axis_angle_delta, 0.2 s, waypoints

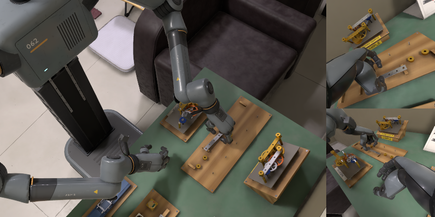R 440 19 63, -39 55 -74, 90 41 -16, 30, tips 17 23 123, 26 70 125, 6 70 125, -15 71 121. L 576 214 34, 0 -8 -100, -99 -12 1, 12, tips 17 -27 108, 26 -66 109, 6 -44 74, -13 -40 66. Base. Camera 793 -230 1158, -35 32 -88, 75 66 -7

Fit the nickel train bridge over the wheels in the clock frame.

right position: 0.0 0.0 0.0; rotation: -0.84 -0.41 -0.36 0.8; gripper: 3.0; thumb: 0.0 0.0 0.0; index: 0.0 0.0 0.0; middle: 0.0 -0.1 0.0; ring: 0.0 0.0 0.0
left position: -0.1 0.0 -2.2; rotation: 0.32 -0.33 -0.89 0.8; gripper: 1.2; thumb: 0.0 0.1 0.0; index: 0.0 0.0 0.0; middle: 0.0 0.0 0.1; ring: 0.0 0.0 0.0
base: 0.0 0.0 0.0
